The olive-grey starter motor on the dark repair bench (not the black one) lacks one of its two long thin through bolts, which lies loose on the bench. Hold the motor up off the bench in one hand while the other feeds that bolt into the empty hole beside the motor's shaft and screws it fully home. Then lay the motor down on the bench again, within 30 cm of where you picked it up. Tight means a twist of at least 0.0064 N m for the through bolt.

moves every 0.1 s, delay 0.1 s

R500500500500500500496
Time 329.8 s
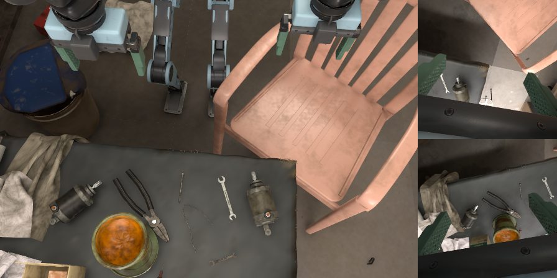C568 R456632338501600501600499490110e399598385 L553648357499600500599501490110e612616399

R502504499499500500500 L498503497
R505511497497500500490 L496508491499499500497e497506492
R509524494493500501500 L492516482497497500500e495508488
R514537490489500501488 L488525472496495500500e491509483
R518545488487499501500 L486531465495494500500e488507481
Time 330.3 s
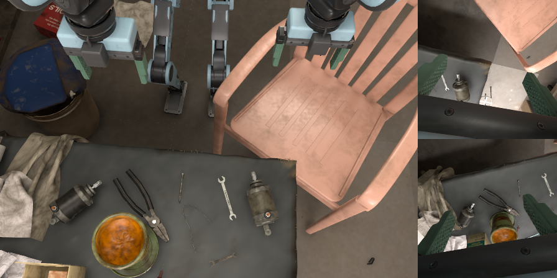C568 R459639336500600493599500490089e399599385 L550653351500600497600500493107e611618396

R520547487487499501489 L484533462494494500496e486505480
R521548487486500501500 L484534462494493499500
R520548487485500501488 L483534462494494499497
R520549488486499501500 L483534461494494500500
R520548488486499501489 L483534461494493500500
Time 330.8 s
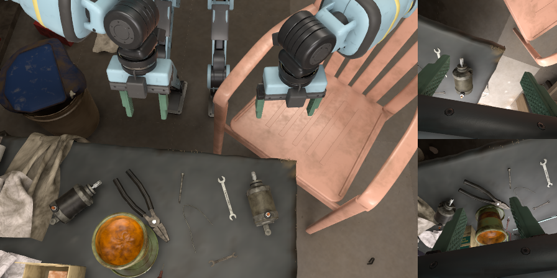C568 R469665329497595468600500490061e401607380 L542671331502599488600499505100e603622384

R520547487486500501500 L484535461494493500500
R521547488485500501489e524517490 L484534461493494500496e475510480
R520546488486499501500e527519491 L484533462493494500500e476510479
R519544489486499501496 L484531464494494500500e475512480
R515535490489500500500 L487525470495495500500
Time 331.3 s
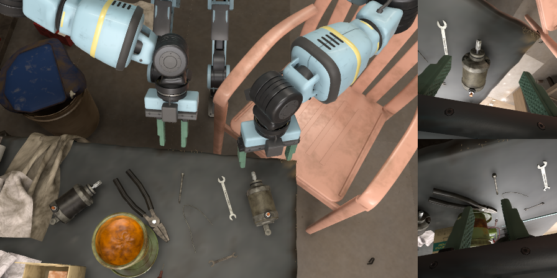C568 R481693321495581442600500491035e416619373 L533691308505597477598499518096e587630371

R511524493492500500500 L492517479496497500500
R505513496 L496509489498498500500
hold
R500500500
hold
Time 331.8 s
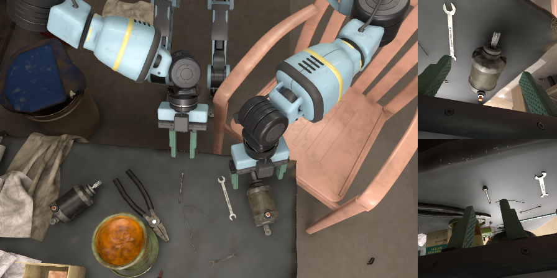C568 R484700319495577436600500491035e421624372 L530696302506596474598500521096e583632368

L500500500500500500497
R499501497 L501502497
R499504492499500500495 L502506492500500500495
R498509483499501500500 L504513486
R497513475500501500488 L507520480500500500496
R497517473500501500500 L507525479
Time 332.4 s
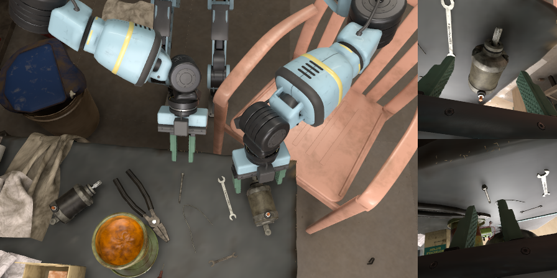C568 R484703314494576436600500490023e422628372 L532700298506597474598500521084e580635366

R497519477500501500497 L505527483
R498517486 L503522489
R499513494 L501515494
R500507499 L501508497
L500503499499500500497
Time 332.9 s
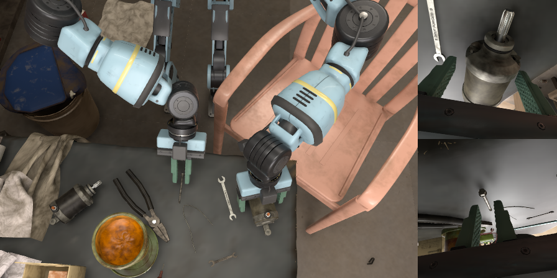C568 R482711306493577436599500489020e424634371 L534711291506597475598500521084e576641364

R500500500 L500500500499500500497
L500500500500500500460
L500500500500500500460
L499500500500500500460
L499500500500500500490
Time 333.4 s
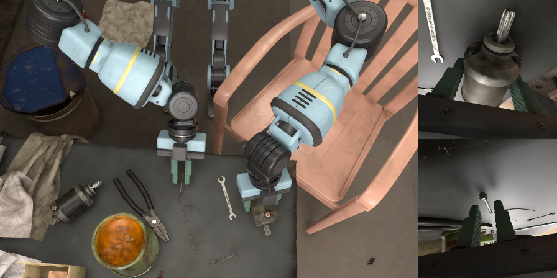C568 R482711306493577436599500489020e424635371 L534712291506596474598500521059e576641364

L499500500500500500490
L499500500500500500490
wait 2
R500500500500500500494
R500501501
R500502501
R500503501
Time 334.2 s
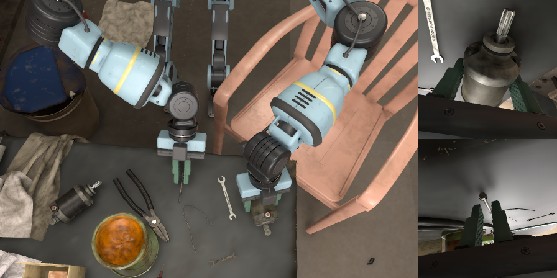C568 R482712306493577436599500489014e424635371 L534712291506596474598500521059e576641364

R500503500
R500503500
R500504500
R500504500
R500504500
